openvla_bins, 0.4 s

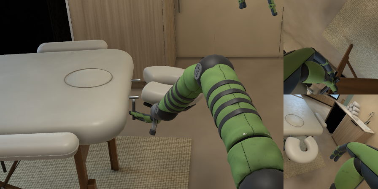R 407 -300 1433, 8 87 48, -59 -35 73, 118, tips 15 -28 141, 23 110 144, 6 110 144. L -30 80 1648, -78 -9 62, -57 -29 -77, 8, tips 14 -29 147, 21 -51 143, 6 -53 143. Camera 1483, -8 -87 -48

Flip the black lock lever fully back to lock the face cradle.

128 128 128 128 128 128 255 128 128 128 128 128 128 128 128 128 129 130 143 180 123 104 0 128 130 129 128 127 129 128 127 129
